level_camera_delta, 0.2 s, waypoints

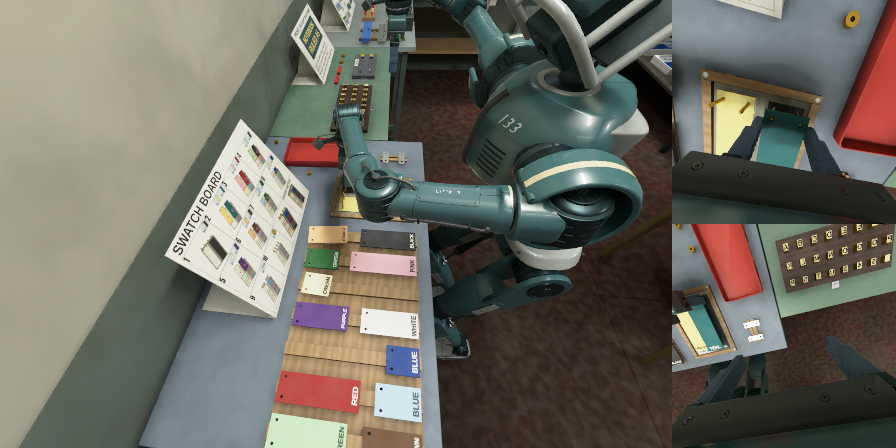R 149 427 950, 0 100 0, 13 0 99, 110. L 6 662 700, 1 100 0, 13 0 99, 57. Base. Camera 1515, -4 79 61, 100 5 0

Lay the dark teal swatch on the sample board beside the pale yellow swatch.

R500499500499499500500 L500506500500500501489 B500500500
